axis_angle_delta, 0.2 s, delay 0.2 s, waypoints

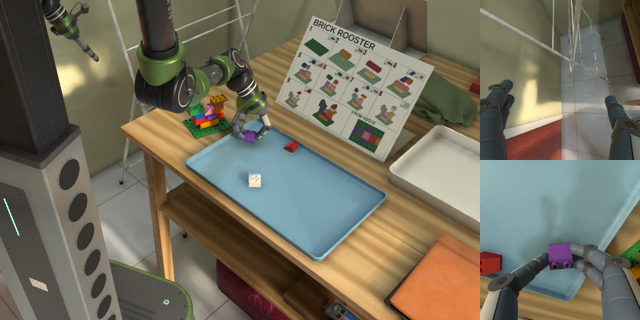R 439 -305 36, 3 -1 -100, -9 100 -1, 25, tips 0 -21 144, 12 22 146, -12 22 146. L 488 281 193, 66 10 -74, -42 -78 -47, 126, tips 0 75 145, 12 -74 147, -12 -74 147. Base. Camera -657 -661 951, 71 25 -66, 36 -93 4

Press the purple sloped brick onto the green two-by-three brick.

right position: -0.2 2.1 2.6; rotation: 0.03 -0.44 -0.90 20.6; gripper: 1.1; thumb: 0.0 2.4 -1.1; index: 0.0 -2.2 -0.8; middle: 0.0 -2.2 -0.8
left position: 0.0 0.0 0.0; rotation: 0.18 0.78 -0.60 0.7
base: 0.1 0.0 0.0
